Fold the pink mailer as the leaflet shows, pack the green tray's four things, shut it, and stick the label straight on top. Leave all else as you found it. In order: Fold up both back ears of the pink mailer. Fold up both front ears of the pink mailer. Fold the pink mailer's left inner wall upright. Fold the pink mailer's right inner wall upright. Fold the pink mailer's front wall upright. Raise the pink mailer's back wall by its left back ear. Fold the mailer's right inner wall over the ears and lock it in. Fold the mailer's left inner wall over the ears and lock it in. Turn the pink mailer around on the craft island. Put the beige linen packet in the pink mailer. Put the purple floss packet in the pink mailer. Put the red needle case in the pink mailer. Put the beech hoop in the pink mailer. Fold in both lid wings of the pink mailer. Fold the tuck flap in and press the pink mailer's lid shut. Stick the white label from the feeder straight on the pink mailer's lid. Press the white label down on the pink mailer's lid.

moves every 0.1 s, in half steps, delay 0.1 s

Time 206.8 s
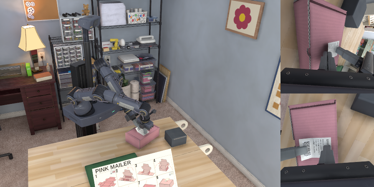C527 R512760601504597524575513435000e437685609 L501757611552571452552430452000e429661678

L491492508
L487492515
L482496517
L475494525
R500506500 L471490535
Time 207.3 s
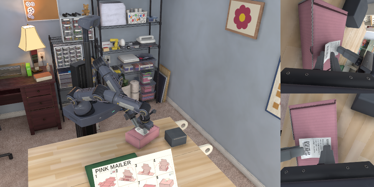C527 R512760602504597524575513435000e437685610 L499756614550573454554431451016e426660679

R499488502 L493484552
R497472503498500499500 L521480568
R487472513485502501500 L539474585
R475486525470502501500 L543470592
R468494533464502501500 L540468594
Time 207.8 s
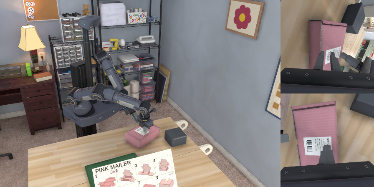C527 R511757602503598521575511434000e435681611 L500752628550573454554432451016e434649691

R467498529466502501500 L540470594
R480510516478502501500 L540472587
R492524506491500501500 L535476577
R497526501 L522486548
R497520501
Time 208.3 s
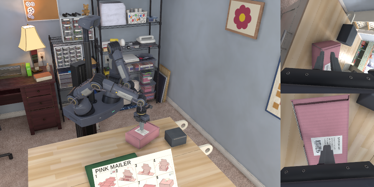C527 R506759607502600498574497432000e432669618 L511745650550573453554431451016e451638712

hold
R496500499
R498482499
R495466503
R475470523
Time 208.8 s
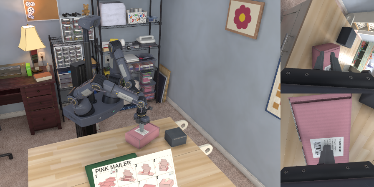C527 R506760607502600498574497433000e433670618 L512745652550573454554432451016e452638714

R456488538
R464508530
R485522512
R497526501
R500522500
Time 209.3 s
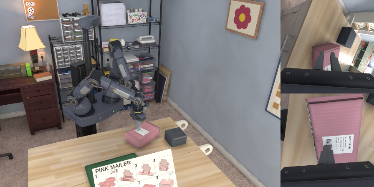C527 R500758613502600498574497433000e428664620 L512744652550573454554432451016e452638713

hold
R497502501
hold
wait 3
L498496499
hold
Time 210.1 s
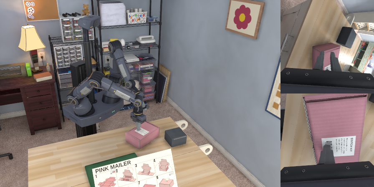C527 R500761613502600498574497433000e429665619 L512745652550573454554432451016e452638713

hold
hold
R497474501500500500540 L499498502500500500540
R494448500500500500540 L499498502500500500540
R487426487499500497540 L497498501500500500540
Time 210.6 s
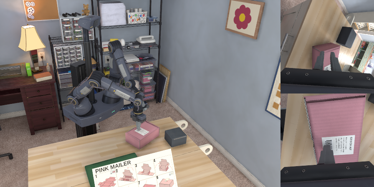C527 R500758613502600498574497433000e429665619 L512744652550573454554432450016e452638713

R478420471499500497540 L497498501500500500540
R466430451497500497540 L497498501500500500529
R458442435495500496533
R452454429495500496500
R451458426496500494500
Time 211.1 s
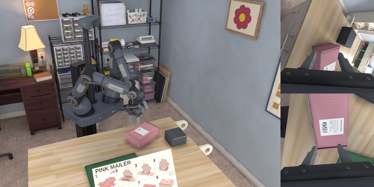C527 R492741601505600495574493433061e417657619 L512744652550573454554432450060e452638714

R449460426496500494500
R449458426496500494500
R456462437495500496500
R465470448495500496500
R480482470
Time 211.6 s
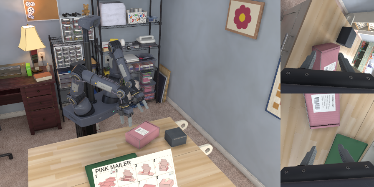C527 R479731583510599491573487433060e404652616 L512744652550573454554432450060e452638714

R491492489
hold
hold
hold
hold
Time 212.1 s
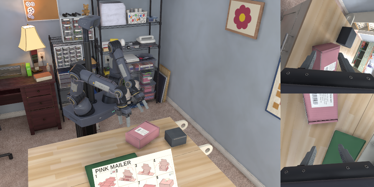C527 R478730580510599490573486433060e401652615 L512744652550573454554432450060e452638713

hold
hold
hold
hold
hold
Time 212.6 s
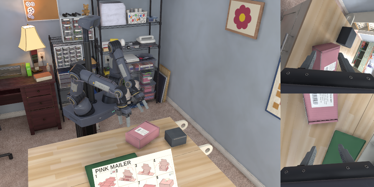C527 R478730580510599490573486433060e401652615 L512744652550573454554432450060e452638713

done
